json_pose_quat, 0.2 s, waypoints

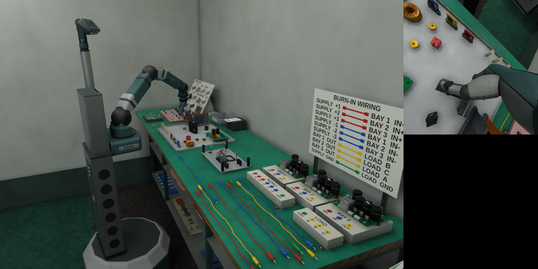R 613 248 905, 59 -13 -80, -78 17 -60, 2, tips 75 22 110, 21 44 117, 6 35 74. Base. Camera -325 -1685 1527, 45 83 -33, 88 -48 -3
{"arm": {"position": [0.613, 0.248, 0.905], "rotation": [0.199, -0.596, 0.738, -0.247], "gripper": 0.002, "thumb": [0.075, 0.022, 0.110], "index": [0.021, 0.044, 0.117], "middle": [0.006, 0.035, 0.074]}, "base": [0.000, 0.000, 0.000]}

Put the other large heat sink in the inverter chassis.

{"arm": {"position": [0.617, 0.285, 0.886], "rotation": [0.211, -0.631, 0.708, -0.237], "index": [0.021, 0.043, 0.116], "middle": [0.006, 0.034, 0.074]}}
